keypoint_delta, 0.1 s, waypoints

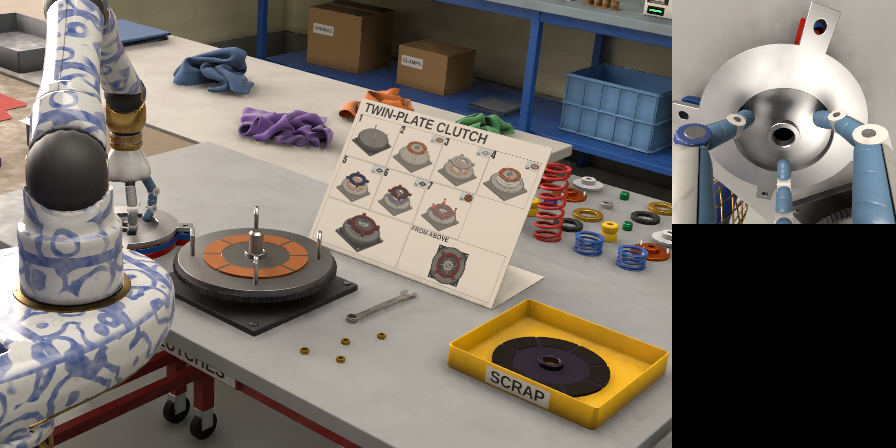R -354 780 1894, 0 100 0, 98 0 -19, 75, tips 0 -46 146, 39 23 146, -40 23 146. Base. Camera 822, 2 37 93, 100 -6 0

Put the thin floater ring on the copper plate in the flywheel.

R501512499463499505533500495t500481499i519510501m484510500 B500500500
